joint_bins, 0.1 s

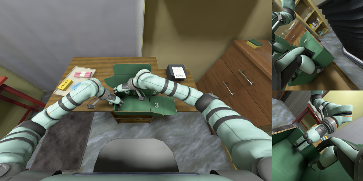R joints 58 27 -55 103 79 -64 1, 428 85 843, 13 18 -98, 4 98 18, 46, tips 13 11 104, 17 70 105, 4 70 105. L joints 33 45 -35 118 99 -91 -11, 374 118 793, 0 5 -100, 4 100 5, 8, tips 12 -30 104, 18 -50 104, 3 -50 104. Torso joints 210. Base. Head 0 48. Camera 152 -1 1318, 54 0 -84, 0 -100 0

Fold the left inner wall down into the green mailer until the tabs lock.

128 128 128 128 128 128 127 104 128 128 128 128 128 128 127 127 128 123 128 133 127 132 133 119 34 128 129 127 128 127 128 128 127 128 128 128 128 128 128 128
